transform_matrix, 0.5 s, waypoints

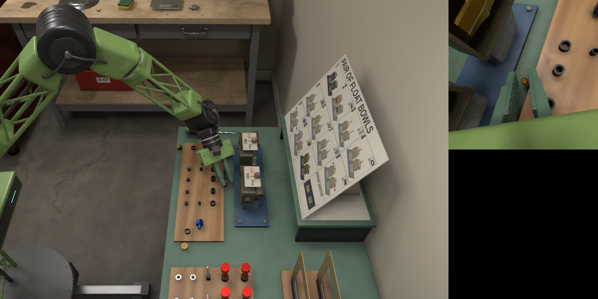R 935 39 905, 29 -65 -70, -91 -41 0, 18. Base. Camera 840 -658 1866, 8 66 -75, 99 -11 1
matrix: 0.287 -0.914 0.287 0.935 -0.644 -0.406 -0.649 0.039 0.709 0.002 -0.705 0.905; gripper: 0.018
base: 0.000 0.000 0.000

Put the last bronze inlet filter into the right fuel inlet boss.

matrix: 0.287 -0.914 0.287 0.935 -0.644 -0.406 -0.649 0.040 0.709 0.002 -0.705 0.904; gripper: 0.008
base: 0.000 0.000 -0.001
